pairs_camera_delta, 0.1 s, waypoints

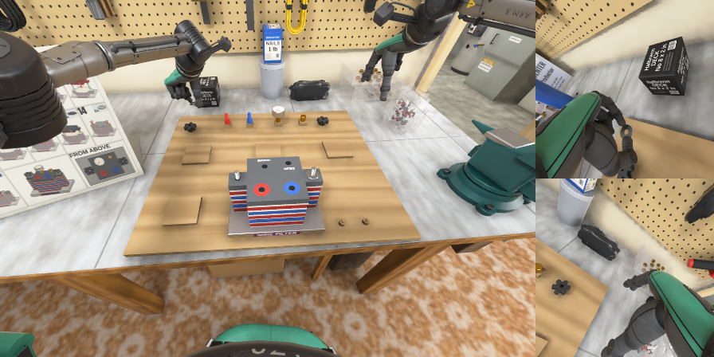R 288 -251 551, 1 66 75, -6 -75 66, 96, tips 16 -12 123, 23 103 125, 7 106 125, -10 40 66, -22 39 59. L -234 -230 641, -3 65 76, 75 52 -41, 10, tips 18 -29 107, 18 -62 109, 7 -45 64, -10 -42 58, -22 -41 53. Base. Head 3 44. Camera 393, 0 -66 -75

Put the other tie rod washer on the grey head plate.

R: position x=-4 y=-7 z=-7 rotation rx=+0.0 ry=-0.1 rz=-0.2 grip=-17 thumb thumb_x=-1 thumb_y=+13 thumb_z=+1 index index_x=+0 index_y=-10 index_z=+0 middle middle_x=+0 middle_y=-13 middle_z=+0 ring ring_x=+0 ring_y=+0 ring_z=+0 little little_x=+0 little_y=+1 little_z=-1 | L: position x=+5 y=+8 z=-14 rotation rx=+0.1 ry=+0.1 rz=-0.1 grip=-10 thumb thumb_x=+0 thumb_y=-3 thumb_z=-2 index index_x=+1 index_y=+6 index_z=-3 middle middle_x=+0 middle_y=+0 middle_z=+0 ring ring_x=+0 ring_y=+1 ring_z=+0 little little_x=+0 little_y=+0 little_z=+0 | base forward=+0 left=+0 turn_left=+0.0 | head pan=+0.0 tilt=-0.1
